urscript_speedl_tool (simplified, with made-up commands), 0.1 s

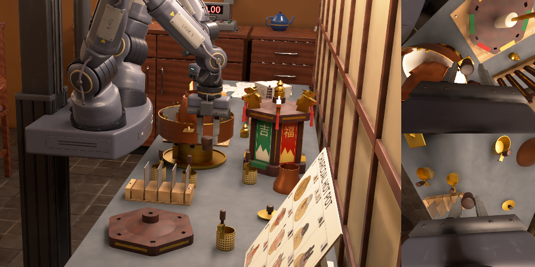R 37 495 1620, 0 100 0, 98 0 -19, 30. L 28 479 2042, 0 100 0, 72 0 69, 48. Base. Camera 651, 1 28 96, 100 -4 0

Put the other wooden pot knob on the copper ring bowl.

right: speedl(in_tool([0.155, -0.054, -0.064, 0.01, 0.01, -1.54]), a=5)
right: rq_move(199)
left: speedl(in_tool([0.000, 0.000, 0.000, 0.00, 0.00, 0.00]), a=5)
left: rq_move(143)
set_base([0.000, 0.000, 0.00])
